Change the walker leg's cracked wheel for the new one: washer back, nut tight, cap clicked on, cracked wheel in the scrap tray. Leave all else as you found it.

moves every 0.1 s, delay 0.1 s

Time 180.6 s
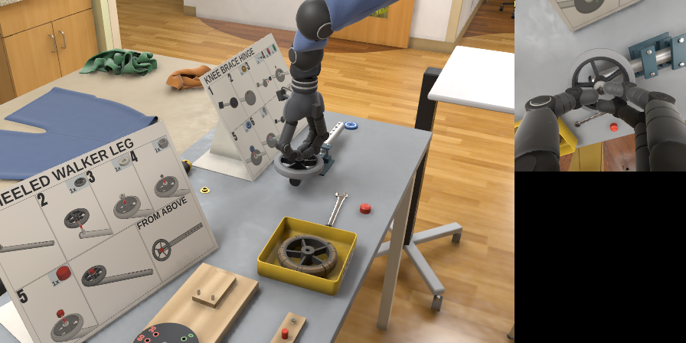C531 R524669546500600500587500550000t500486659i515514661m485504657e623532548

R497499499501551500500e500517509
R497499499501550500500
R496499500500551500500
R497499500500551500500e499517508
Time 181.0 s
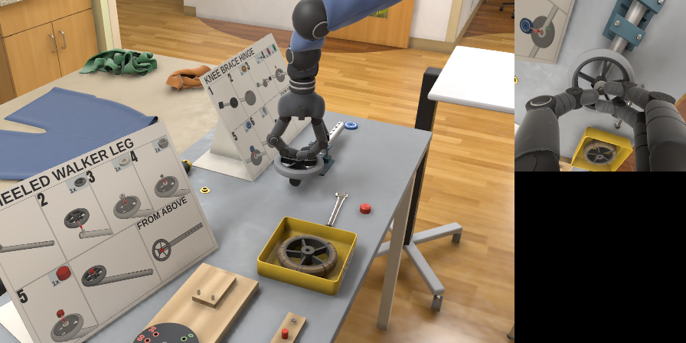C531 R523669546500600500595500470000t500487659i515514661m485503657e624539552

R497499501500551499500
R497499501500551499500
R498499502500550500500e501517507
R499499502501550500500i500488494
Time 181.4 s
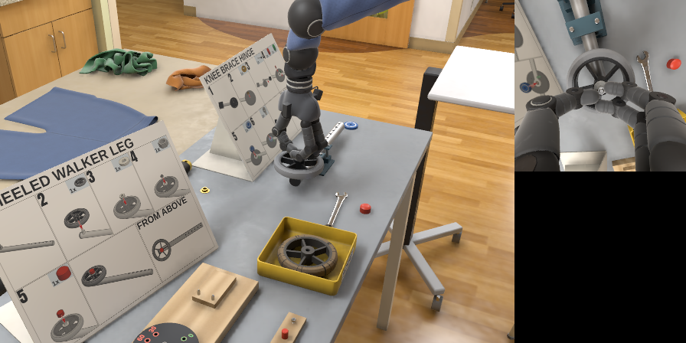C531 R522669547500600500550500413000t500487659i515515661m485503657e624545555

R499499502501551500500
R499499502500551500500e502514506
R500499502500551500500
R500499502501550499500
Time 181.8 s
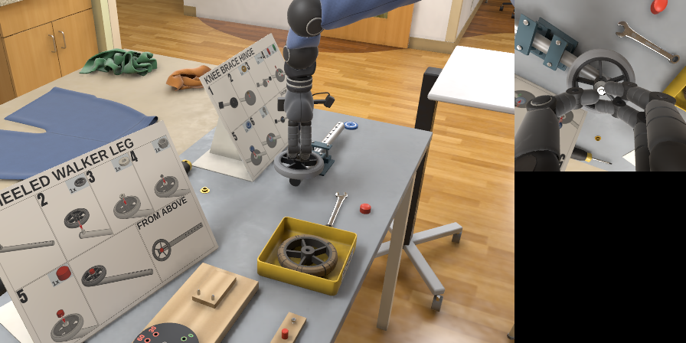C531 R522669549500600500478500402000t500487659i515515661m485503657e626550557

R501499502501550499500
R501499502500551500500e502513505
R502499502500551500500
R502498501501551500500
